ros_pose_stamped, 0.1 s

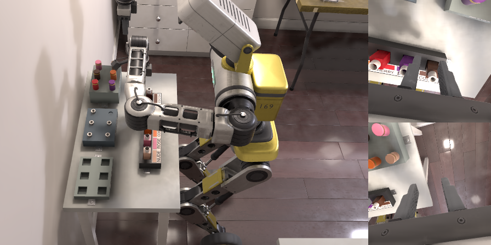R 423 -343 205, 0 0 -100, 0 -100 0, 40. L 360 -109 102, 0 0 -100, 1 -100 0, 30. Base. Camera 301 938 1153, -8 -64 -76, -100 3 8
right_pose: {position: {x: 0.4234, y: -0.3426, z: 0.2051}, orientation: {x: 1.000, y: 0.000, z: 0.000, w: 0.000}}
right_gripper: {position: 0.0403}
left_pose: {position: {x: 0.3598, y: -0.1085, z: 0.1020}, orientation: {x: 1.000, y: 0.003, z: 0.001, w: 0.001}}
left_gripper: {position: 0.0300}
base: {forward: 0.0000, left: 0.0000, turn_left: 0.000}

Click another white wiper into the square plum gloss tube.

right_pose: {position: {x: 0.4236, y: -0.3425, z: 0.2047}, orientation: {x: 1.000, y: 0.000, z: 0.000, w: 0.001}}
left_pose: {position: {x: 0.4123, y: -0.0867, z: 0.0953}, orientation: {x: 1.000, y: 0.003, z: 0.001, w: 0.001}}
